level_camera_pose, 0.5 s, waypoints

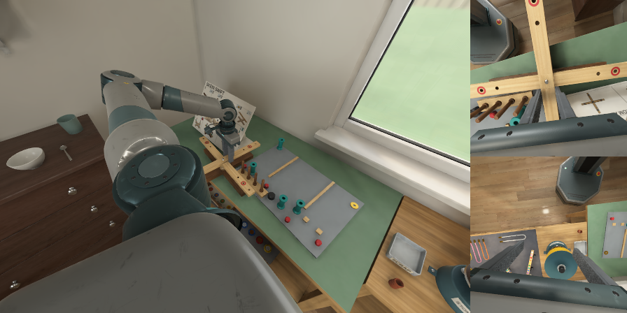R 628 299 -91, 0 100 0, -47 0 88, 128. L -34 612 596, 0 100 0, -57 0 82, 33. Base. Head 62 45. Camera 690, 0 71 70, 100 0 0
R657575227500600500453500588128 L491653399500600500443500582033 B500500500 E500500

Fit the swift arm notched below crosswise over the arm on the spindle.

L491654399500600500443500582045
